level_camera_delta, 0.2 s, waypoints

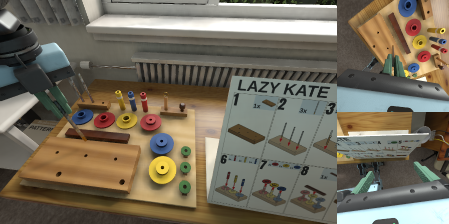R 410 66 98, 0 100 0, 100 0 5, 110. L -230 219 217, 0 100 1, 75 -1 66, 7. Base. Head -3 46. Camera 408, 0 72 69, 100 0 0

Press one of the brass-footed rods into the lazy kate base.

R500500500500500500500 L503510473500497500493 B500500500
